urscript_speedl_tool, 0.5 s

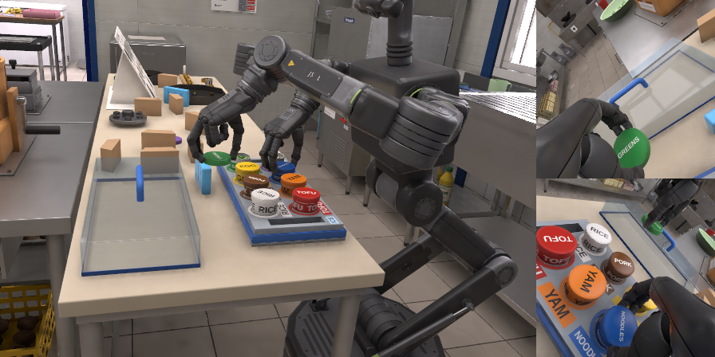R 65 383 1054, 0 100 -2, -79 -1 -61, 49, tips 15 13 124, 25 78 125, 6 77 125, -10 42 56, -22 42 51. L -79 313 896, 0 100 0, 96 0 27, 49, tips 15 -14 124, 25 -78 125, 6 -78 125, -10 -42 56, -22 -41 51. Base. Camera 457, 3 37 93, 100 -8 0

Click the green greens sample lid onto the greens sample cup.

speedl(in_tool([0.001, 0.001, -0.026, 0.01, -0.01, 0.00]), a=5) # right
rq_move(164) # right
set_thumb([0.000, 0.000, 0.000]) # right
set_index([0.000, 0.000, 0.000]) # right
set_middle([0.000, 0.000, 0.000]) # right
set_ring([0.000, 0.000, 0.000]) # right
set_little([0.000, 0.000, 0.000]) # right
speedl(in_tool([-0.001, -0.002, 0.002, 0.00, 0.00, 0.00]), a=5) # left
rq_move(164) # left
set_thumb([0.000, 0.000, 0.000]) # left
set_index([-0.003, 0.002, -0.002]) # left
set_middle([0.000, 0.000, 0.000]) # left
set_ring([0.000, 0.000, 0.000]) # left
set_little([0.000, 0.000, 0.000]) # left
set_base([0.000, 0.000, 0.000])
